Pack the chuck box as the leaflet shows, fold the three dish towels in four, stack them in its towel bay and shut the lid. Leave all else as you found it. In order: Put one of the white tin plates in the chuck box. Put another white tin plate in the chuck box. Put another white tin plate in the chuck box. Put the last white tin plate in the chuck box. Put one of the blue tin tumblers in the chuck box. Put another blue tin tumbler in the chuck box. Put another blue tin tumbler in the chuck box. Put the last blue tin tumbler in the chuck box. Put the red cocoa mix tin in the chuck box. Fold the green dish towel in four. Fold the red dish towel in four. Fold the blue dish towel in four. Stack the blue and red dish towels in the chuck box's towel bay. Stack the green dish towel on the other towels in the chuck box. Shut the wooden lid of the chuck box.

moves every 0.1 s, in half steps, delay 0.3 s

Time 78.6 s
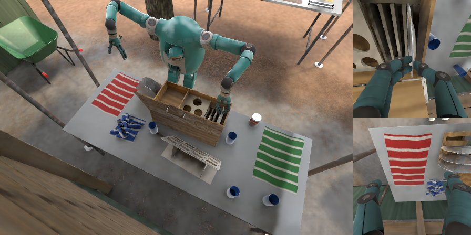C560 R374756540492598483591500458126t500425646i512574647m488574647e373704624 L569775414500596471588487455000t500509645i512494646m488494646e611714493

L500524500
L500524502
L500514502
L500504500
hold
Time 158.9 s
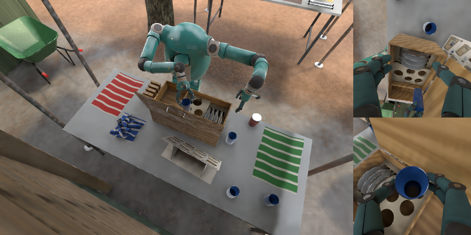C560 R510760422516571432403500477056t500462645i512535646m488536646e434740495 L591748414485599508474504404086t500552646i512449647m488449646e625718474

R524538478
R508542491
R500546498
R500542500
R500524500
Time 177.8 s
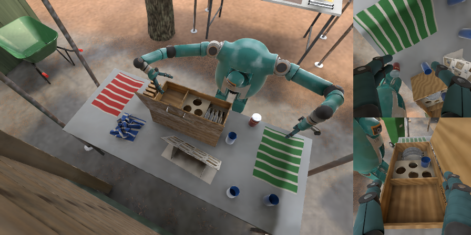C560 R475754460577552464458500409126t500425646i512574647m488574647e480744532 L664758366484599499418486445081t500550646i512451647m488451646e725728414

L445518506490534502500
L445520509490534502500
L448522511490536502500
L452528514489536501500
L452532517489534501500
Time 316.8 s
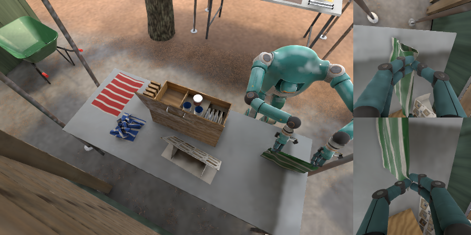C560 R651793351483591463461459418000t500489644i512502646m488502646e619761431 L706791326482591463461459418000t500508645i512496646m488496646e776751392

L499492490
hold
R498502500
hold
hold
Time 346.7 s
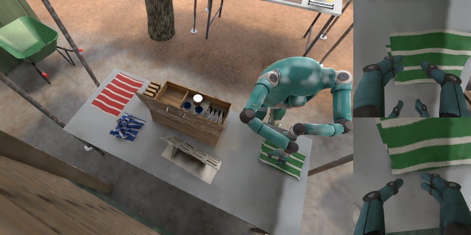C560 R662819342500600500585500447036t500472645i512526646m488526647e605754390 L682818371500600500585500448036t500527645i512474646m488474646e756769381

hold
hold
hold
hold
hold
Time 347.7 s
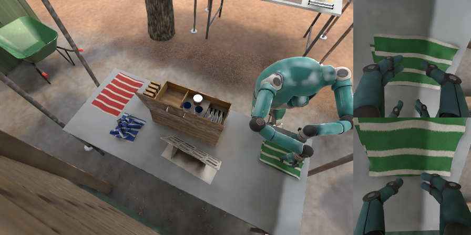C560 R678821338500600500591500458036t500472645i512526646m488526647e615755378 L694819369500600500591500458036t500527645i512474646m488474646e766770388

R497556503 L498554499
R498542501 L500542500
R498528501 L500528500
R500518500 L498518501
R500514500 L498514501
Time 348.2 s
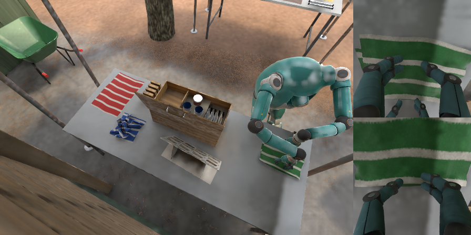C560 R677836339500600500591500458036t500472645i512526646m488526647e616763379 L694835369500600500591500458036t500527645i512474646m488474646e765778390

R500510500 L500512500
R500510500 L502510501
R500506500 L500506500
hold
hold
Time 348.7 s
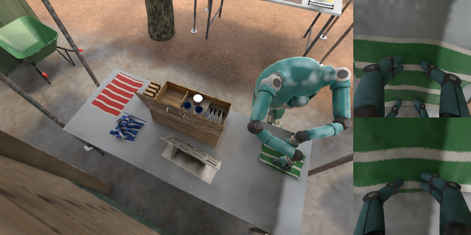C560 R676842339500600500591500458036t500472645i512526646m488526647e616766380 L693840369500600500591500458036t500527645i512474646m488474646e765780391

hold
L500504500
R500504500
Rt500501500 L500504500
Li500500501
Ri500501501 Lt500500501
hold
Rt500504500i500497500m500496500 Lt500496500i500504500m500504500
Rt500505500i500495500 Lt500495500i500505500
Rm500495500 Lt500494500i500506500m500504500
Rt500505500i500495500m500495500 Lt500495500i500505500m500505500
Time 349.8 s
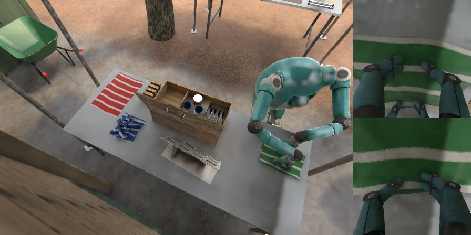C560 R676842339500600500591500458035t500473645i512526647m488526646e616766380 L693841369500600500591500458036t500527646i512474647m488474646e765780391

Rt500504500i500495500 Lt500495500i500505500
Rt500505500m500495500 Lt500495500i500505500m500504500
Rt500504500i500496500m500495500 Lt500495500i500505500m500505500
Rt500504500i500496500 Lt500495500i500505500
Rt500504500i500496500m500495500 Lt500495500i500505500m500504500
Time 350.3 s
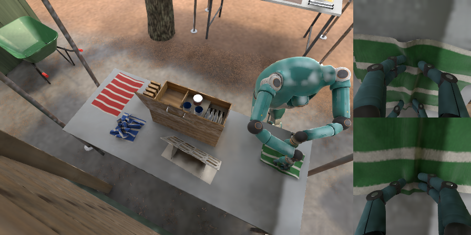C560 R677842339500600500591500458023t500479645i512519646m488520646e616766380 L693841369500600500591500458023t500520646i512481647m488481646e765780391

Rt500504500i500496500m500495500 Lt500495500i500505500m500505500
Rt500504500i500496500m500495500 Lt500495500i500505500
Rt500505500i500496500m500495500 Lt500495500i500505500m500505500
Ri500496500m500495500 Lt500495500i500505500m500505500
Rt500505500i500495500m500494500 Lt500494500i500505500m500505500
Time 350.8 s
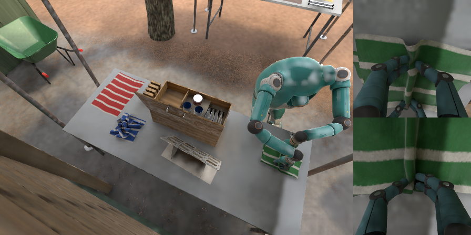C560 R677842339500600500591500458013t500484645i512514646m488514647e616766380 L693841369500600500591500458010t500514646i512487647m488486646e765781391

Rt500505500i500495500m500494500 Lt500494500i500505500m500505500
Rt500505500i500495500m500494500 Lt500498500i500506500m500506500
Rt500501499i500494499m500493499 Lt500500499i500506499
Ri500493499m500493499 Li500507499m500507499
Rt500501499i500498499m500492499 Li500507499m500508499
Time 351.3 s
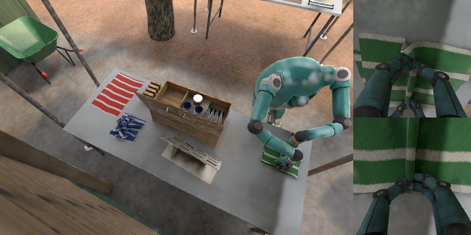C560 R677842339501600500591499458004t500488646i512511647m488509647e616766380 L693841369500600500591500458000t500509647i512492647m488491647e765780391

Rt500509497i500494497m500494497 Lt500491497i500505498m500506498
Rt500516494i500490495m500491495 Lt500484494i500509495m500509495
Rt500520491i500486494m500489493 Lt500479491i500513493m500513493
Rt500518492i500487494 Lt500480490
L502508501
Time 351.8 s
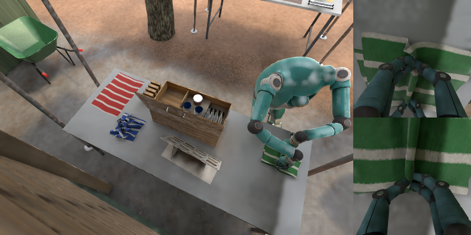C560 R677842339501600500591499458001t500488646i512509647m488503647e616766380 L693841369500600500591500458000t500511647i512495647m488495648e765780391

hold
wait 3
R500492500 L502494501
R500478500 L502482501
R501468498 L500470500
R500464500e499476496 L498464501
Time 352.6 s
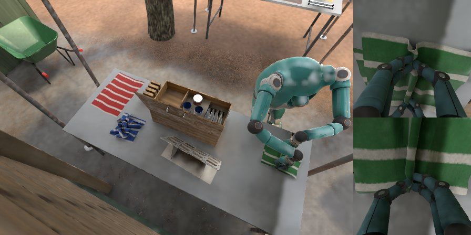C560 R677842339501600500591500458000t500491645i512509647m488503646e616766380 L693841369500600500591500458000t500510646i512494647m488495647e765780391

R498460499 L496460501
R496456501 L495456503
R495452503 L493452504
R493448502 L493448504
R493446502 L490446506
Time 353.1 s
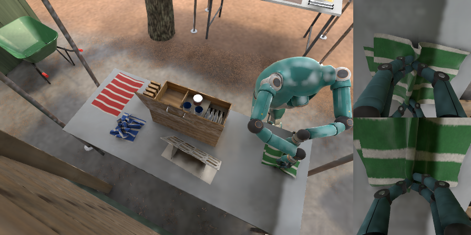C560 R676834339500600500591500458000t500491645i512509647m488503646e615761379 L693833369500600500591500458000t500508645i512495647m488496647e765777390

R491448504 L488446507
R488448505 L483446508
R486448506 L483448510
R481448507 L480448511
R479450509 L478450513
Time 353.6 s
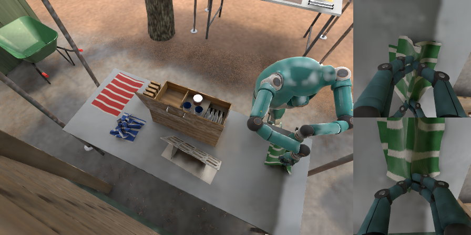C560 R675820339500600500591500458000t500492645i512507646m488504646e612755380 L690818370500600500591500458000t500508645i512495647m488496647e763770388

R479450509e482468512 L476450512502500501500e476460496
R479454509 L476456512e481452495
R488470507 L485472508
R495492503
hold
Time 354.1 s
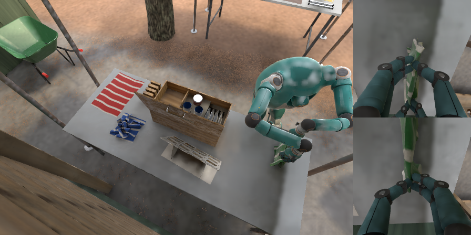C560 R670806342500600500591500458000t500492645i512507646m488504646e607747383 L685804373500600500591500458000t500508645i512495647m488496647e757761386

hold
hold
hold
hold
hold
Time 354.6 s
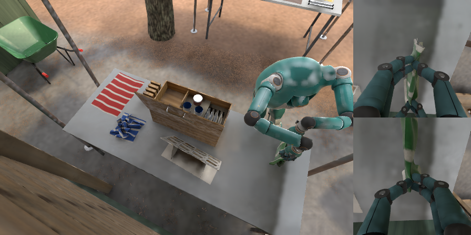C560 R668802342500600500591500458000t500492645i512506646m488504646e606745384 L683801374500600500591500458000t500508645i512495647m488496647e756757386

hold
hold
hold
hold
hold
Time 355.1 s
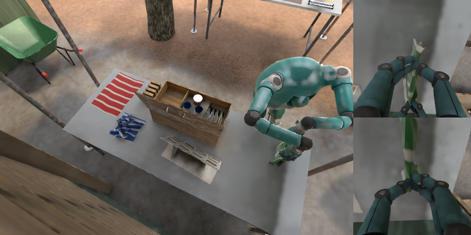C560 R668802342500600500591500458000t500492645i512506646m488504646e606745384 L683801374500600500591500458000t500508645i512495647m488496647e756757386

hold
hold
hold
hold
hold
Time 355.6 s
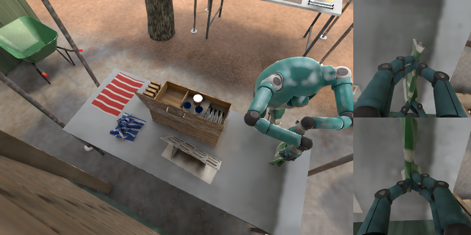C560 R668802342500600500591500458000t500492645i512506646m488504646e606745384 L683801374500600500591500458000t500508645i512495647m488496647e756757386

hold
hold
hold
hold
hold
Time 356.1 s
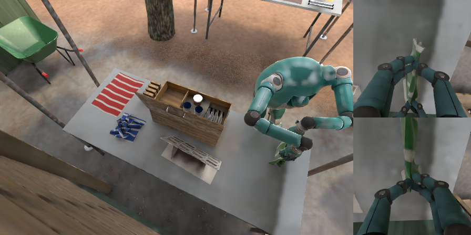C560 R668802342500600500591500458000t500492645i512506646m488504646e606745384 L683801374500600500591500458000t500508645i512495647m488496647e756757386

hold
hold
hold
R491502504504500509500 L491502504504500509500
R483504508509500519500 L481502507509500519500
R481504509510500524500 L481504509511500522500
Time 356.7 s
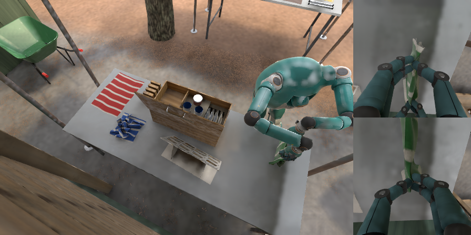C560 R668802342500600500591500458000t500492645i512506646m488504646e606745384 L683801374500600500591500458000t500508645i512495647m488496647e756757386

R479504509510500524500 L481504509510500524500
R478506511512500524500 L478504511510500524500
R478506511512500524500 L478506511510500524500
R479506509511500522500e522488489 L481506509510500524500
R483508508511500522500e526478488 L483508508511500522500
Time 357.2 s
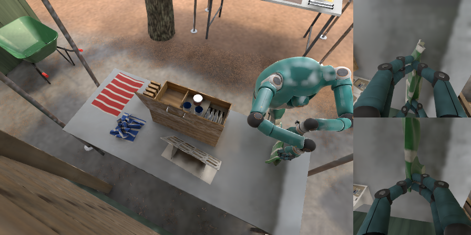C560 R663803345483598508589519459000t500493645i512506646m488504646e610745381 L678802377482598508589519458000t500508645i512495647m488496647e759762386

R498514501509500519500e536486483 L498512501509500519500
R514520494508500517500e545496479 L514520494508500517500
R528520487505500512500e551498479 L528522487505498512500
R538518483e551496481 L536520483
R540522482501500502500e552494483 L540522482501500502500
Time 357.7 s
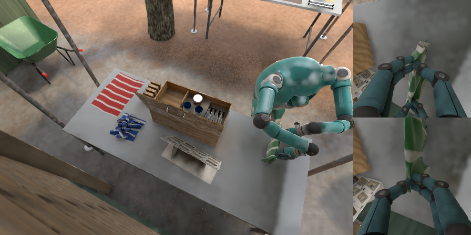C560 R659806346464592517583540461000t500493645i512506646m488504646e617742378 L674805378464592517583540461000t500508645i512495647m488496647e764771388

R541522480e552502483 L541522480
R541520480499500502500 L543522481501500502500
R538520481 L540522484
R524512488 L524512490
hold
